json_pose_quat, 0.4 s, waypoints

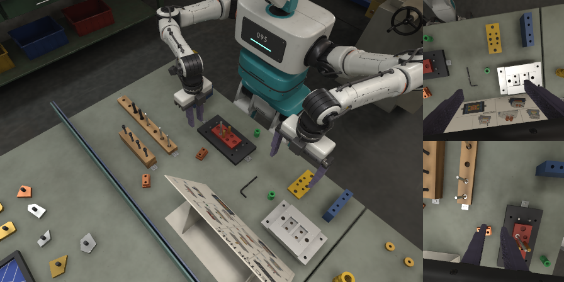R 474 2 149, -1 1 -100, -100 0 1, 30. L 435 393 261, 0 0 -100, 0 100 0, 128. Base. Camera 893 542 983, -39 -42 -82, -74 67 1
{"right": {"position": [0.474, 0.002, 0.149], "rotation": [0.001, 0.707, -0.707, -0.006], "gripper": 0.030}, "left": {"position": [0.435, 0.393, 0.261], "rotation": [0.000, -0.001, 1.000, 0.000], "gripper": 0.128}, "base": [0.000, 0.000, 0.000]}

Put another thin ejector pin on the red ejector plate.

{"right": {"position": [0.572, -0.051, 0.119], "rotation": [-0.002, 0.707, -0.708, -0.002]}}
